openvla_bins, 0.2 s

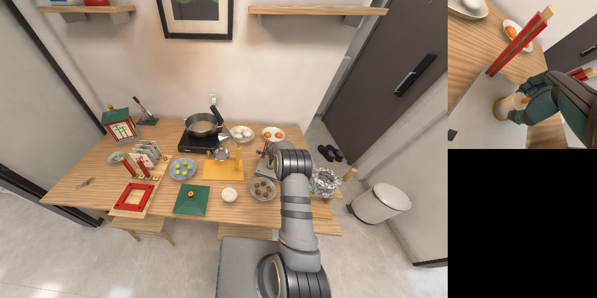R 293 76 909, 1 71 71, 61 -57 55, 29, tips 12 18 105, 20 59 105, 6 59 106. Base. Head 6 46. Camera 788, 0 -70 -72

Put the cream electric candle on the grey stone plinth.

127 128 128 128 128 128 65 127 113 132 129 135 129 128 135 130 128 128 128 128 128
